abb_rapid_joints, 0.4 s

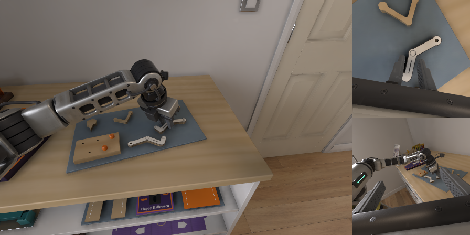R joints 35 48 8 102 -45 88 -35, 385 -233 313, 3 100 -7, 99 -4 -11, 110. L joints 65 35 -64 94 -121 85 34, 540 145 30, 33 -10 -94, -30 -95 0, 25. Torso joints 377. Camera 124 18 402, 76 17 -63, 21 -98 0
T_ROB_R: MoveAbsJ [34.7,48.2,7.7,102.4,-45.4,87.7,-34.7], vmax, fine, tool0;
T_ROB_R: g_MoveTo 110.0;
T_ROB_L: MoveAbsJ [65.3,35.2,-63.9,94.2,-121.0,85.4,34.1], vmax, fine, tool0;
T_ROB_L: g_MoveTo 25.4;
Set_torso [377.3];

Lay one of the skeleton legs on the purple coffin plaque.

T_ROB_L: MoveAbsJ [65.7,35.2,-63.7,94.4,-120.7,86.0,34.4], vmax, fine, tool0;
T_ROB_L: g_MoveTo 0.4;
